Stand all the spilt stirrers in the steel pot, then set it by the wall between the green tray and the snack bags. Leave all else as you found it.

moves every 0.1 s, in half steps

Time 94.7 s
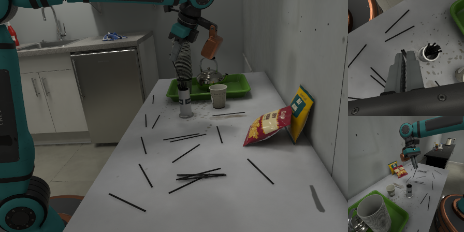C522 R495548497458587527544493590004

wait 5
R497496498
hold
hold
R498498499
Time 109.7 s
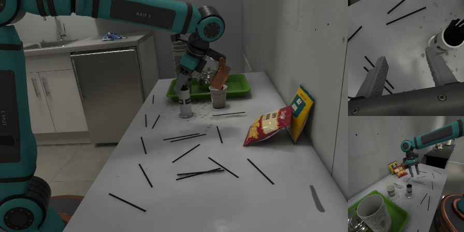C522 R498571486458587525535490593056

R478518372494476462500
R475520372492476461500
R477520373491476463500
R477522373492478461500
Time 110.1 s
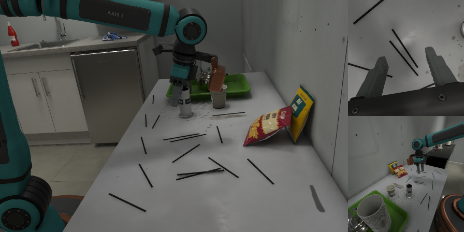C522 R494575463476596517518487598056

R477524373494476462500
R477526373494476462500
R475528375491476463500
R475528375492478461500
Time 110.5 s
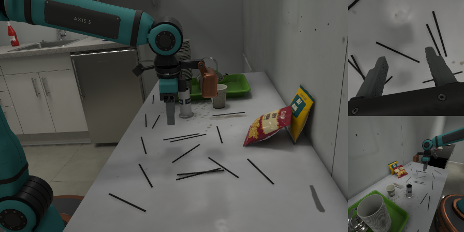C522 R491579443494599513503487599056

R475530375492478461500
R477532376492478461500
R479536380491476463500
R484538395491476463500
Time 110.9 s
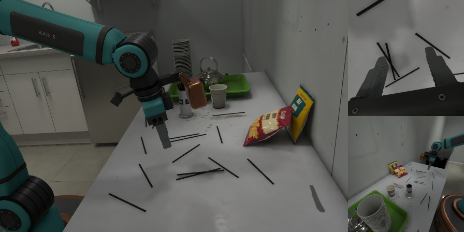C522 R486586418519598510484493598056

R489536416493478464500
R495526451495486475500
hold
hold
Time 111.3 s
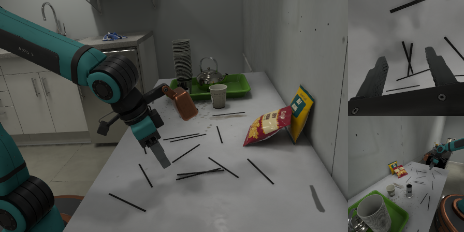C522 R485591407534594510473500596056

R498498499
hold
R500502500499500497460
R516522501506500484460
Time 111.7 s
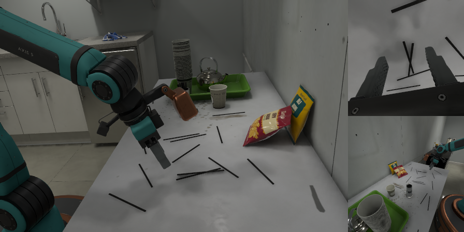C522 R485591406534594509473500596050

R532544502508500470463
R533560501512500460500
R522560500512500457500
R508548498513500456500
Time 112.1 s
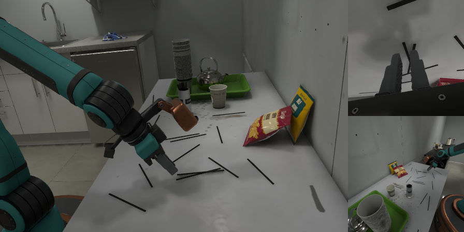C522 R491600407552584515473499596013

R501532498510502456500
R504516498506502470500
R507506500503502485500
R515500503
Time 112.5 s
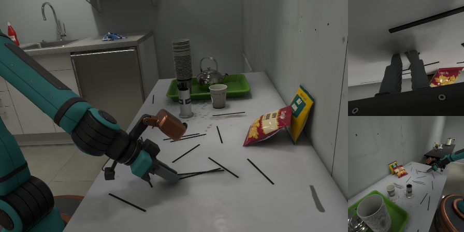C522 R492605406568571519474500596013

R517498507
R517498507
R513498506
R508498503
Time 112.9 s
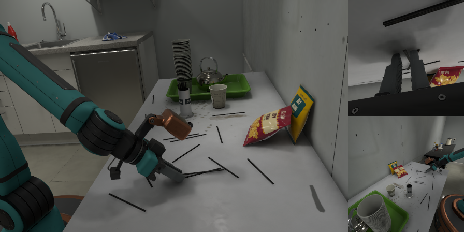C522 R495605407568571519474500596013

R502498501
hold
R497500501500500500493
hold
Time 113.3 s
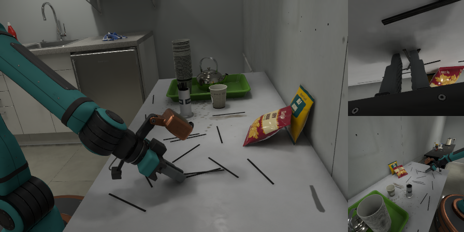C522 R495605407568571519474500596013

hold
hold
hold
hold
R498486506498504511500
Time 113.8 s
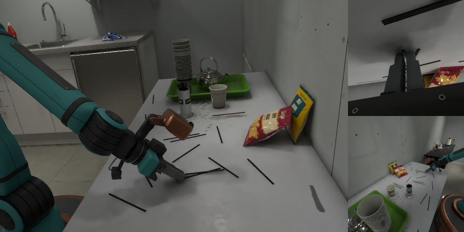C522 R495605407568571519474500596004

R499474509495506518500
R501464513493510524500
R501466513495512526500
R501468513495512528500
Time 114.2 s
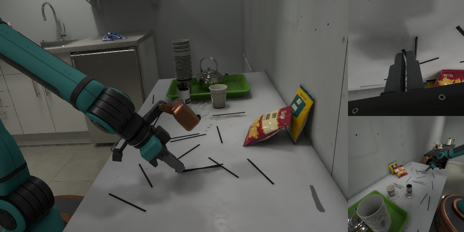C522 R495600410558581512480499598004

R502468511495512528500
R505468511495512528500
R507468512497512527500
R508466513498512528500
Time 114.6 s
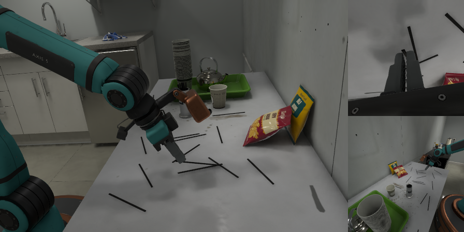C522 R496595411545589507486499599004

R507460514499512526500
R506450523499512526500
R504438534501510527500
R500426558500510529500
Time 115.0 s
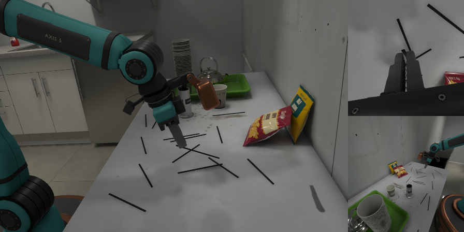C522 R498585416527596504495498600004

R496418577501512527500
R493418594501512527500
R493424601503512528500
R493432604504510529500
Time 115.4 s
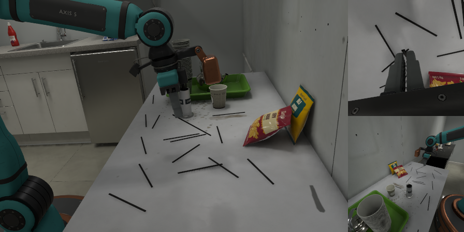C522 R497571433511599502503498600004

R495438605505512528500
R493442604507512526500
R492444605508512527500
R495448605507512529500
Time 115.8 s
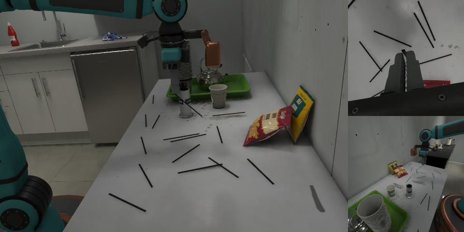C522 R496561451494600505511496599004

R495452605507512529500
R496456606510512528500
R495458605511512527500
R496460603511512527500
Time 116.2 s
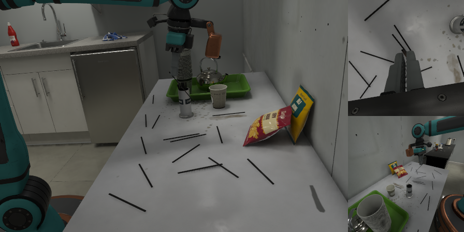C522 R496553470478597510520494598004

R497464602511512527500
R497468602511512527500
R498472600513512528500
R502478590513512528500
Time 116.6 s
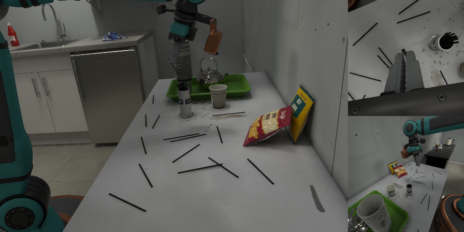C522 R495548486465592516527494596004

R506486574512512525500
R505492547509508518500
hold
hold
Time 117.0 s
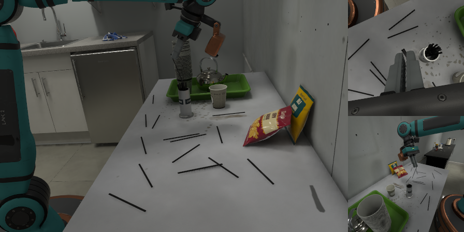C522 R497546496455586523533492594004

hold
R497498501
hold
hold
R509504530503506514500
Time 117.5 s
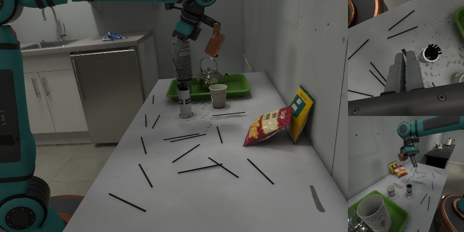C522 R497546496455586523533492594004

R519510558504512529500
R532516574504516541500
R531514564504514541500
R520512542503510528500
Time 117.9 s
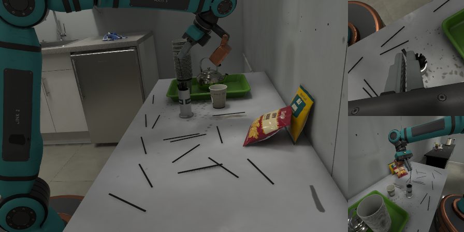C522 R502549508439573530543499590004

R506520523
R497540508
R494558501
R498574499
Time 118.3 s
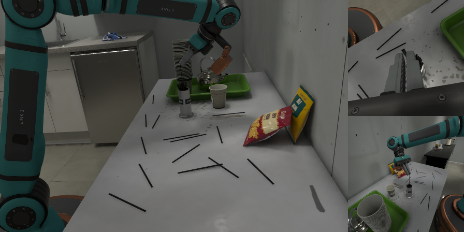C522 R502557510437571531544500590004

R498580499
R498574499
R497560501500500500516
R497534501
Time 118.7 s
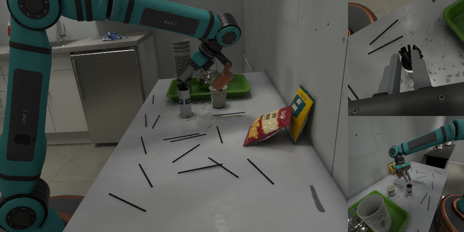C522 R502570510436570531544500590020

hold
hold
R497496498
hold
hold
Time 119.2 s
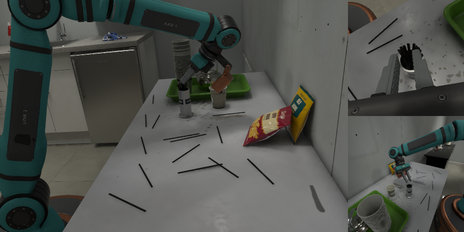C522 R502571510436571531544500590020

R501490481491506489536
R502484461481512478500
R503484435474516471500
R504496418472516469500
